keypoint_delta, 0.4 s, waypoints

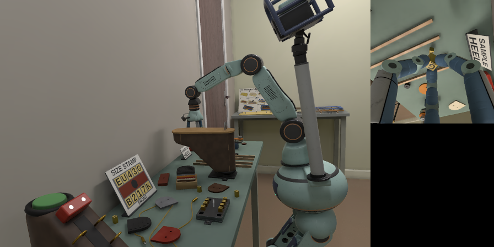R 38 322 1440, 0 100 1, -25 -1 97, 12, tips 0 -13 146, 12 7 146, -13 7 146. Base. Camera 485, -1 17 99, 100 8 0

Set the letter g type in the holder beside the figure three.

R625454424504500514496500485t500508496i489494494m512494494 B500500500
